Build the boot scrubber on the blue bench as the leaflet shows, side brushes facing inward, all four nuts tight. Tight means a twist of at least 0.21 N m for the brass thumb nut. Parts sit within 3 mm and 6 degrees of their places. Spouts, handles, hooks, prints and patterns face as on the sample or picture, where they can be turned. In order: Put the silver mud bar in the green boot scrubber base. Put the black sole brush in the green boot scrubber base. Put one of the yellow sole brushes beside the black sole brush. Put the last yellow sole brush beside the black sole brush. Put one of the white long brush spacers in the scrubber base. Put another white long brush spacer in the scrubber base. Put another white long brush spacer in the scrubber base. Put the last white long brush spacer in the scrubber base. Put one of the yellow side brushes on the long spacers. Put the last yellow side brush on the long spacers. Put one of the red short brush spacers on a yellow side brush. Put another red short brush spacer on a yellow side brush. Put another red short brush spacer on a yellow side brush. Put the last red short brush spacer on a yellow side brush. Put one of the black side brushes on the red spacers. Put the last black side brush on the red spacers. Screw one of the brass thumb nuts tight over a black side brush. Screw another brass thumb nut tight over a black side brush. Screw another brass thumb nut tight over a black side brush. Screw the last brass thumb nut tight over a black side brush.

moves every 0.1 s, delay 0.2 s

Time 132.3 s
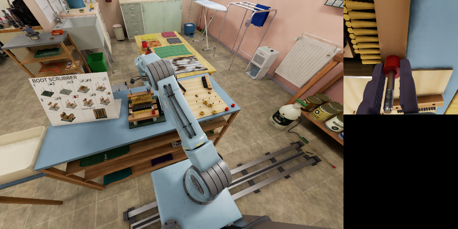C552 R458644424500600501451500587020e489567353 E481552

hold
hold
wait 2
R499487501
R499473502
R499462501
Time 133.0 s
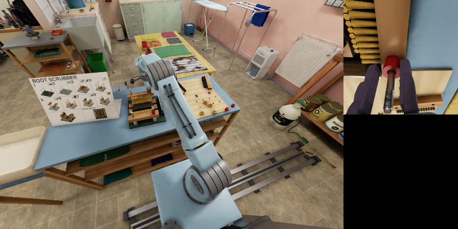C552 R458644424500600501451500587029e490567353 E481552

R503460500500500500504
R517467497e515479492
R533477494e523472490
R544493491
R548506490500499500500
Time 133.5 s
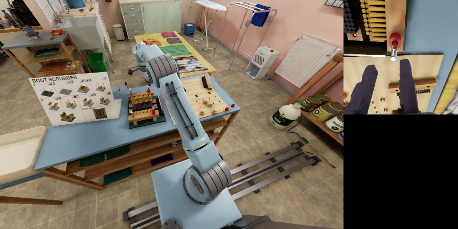C552 R461626424500600501451499587033e493560350 E481552

R551511490
R552511490500499500500
R552511490
R553512490
R551511490500499500500
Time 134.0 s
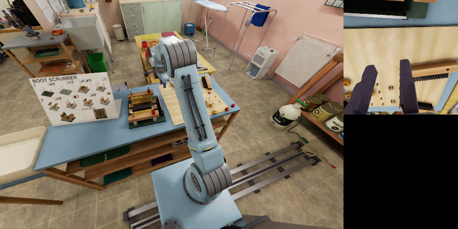C552 R487628418500600501449499586033e507547345 E481552

R552512490
R552511490
R551511490500499499500
R552511489
R552512489
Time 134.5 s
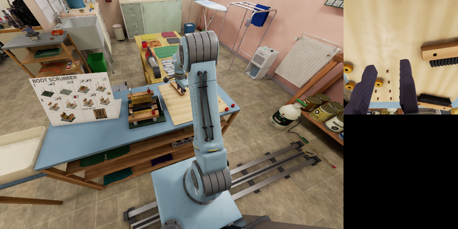C552 R516634413500600501448499586033e521542342 E481552

R552512490499499500500
R551511491
R552511490
R552511489500499500500
R552511490
